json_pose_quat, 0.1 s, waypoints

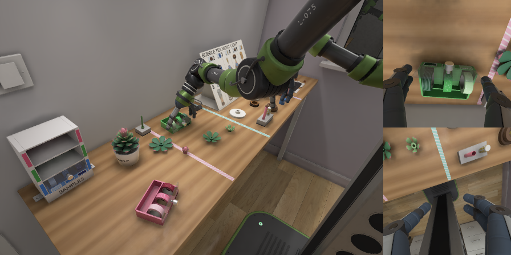R 258 -144 984, -11 -1 -99, -22 -97 4, 62, tips 0 -40 145, 12 39 147, -12 39 147. L 590 45 842, 18 -1 -98, 9 100 0, 126, tips 0 75 146, 12 -74 147, -12 -74 146. Base. Camera 82 632 1354, 49 -65 -58, -78 -63 4
{"right": {"position": [0.258, -0.144, 0.984], "rotation": [0.013, 0.992, -0.113, -0.055], "gripper": 0.062, "thumb": [0.000, -0.040, 0.145], "index": [0.012, 0.039, 0.147], "middle": [-0.012, 0.039, 0.147]}, "left": {"position": [0.590, 0.045, 0.842], "rotation": [0.090, 0.043, 0.995, -0.002], "gripper": 0.126, "thumb": [0.000, 0.075, 0.146], "index": [0.012, -0.074, 0.147], "middle": [-0.012, -0.074, 0.146]}, "base": [0.000, 0.000, 0.000]}

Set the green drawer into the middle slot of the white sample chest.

{"right": {"position": [0.258, -0.143, 0.985], "rotation": [0.016, 0.992, -0.114, -0.052]}, "left": {"position": [0.590, 0.046, 0.829], "rotation": [0.092, 0.043, 0.995, -0.005], "gripper": 0.109, "thumb": [0.000, 0.064, 0.146], "index": [0.012, -0.061, 0.147], "middle": [-0.012, -0.061, 0.146]}}
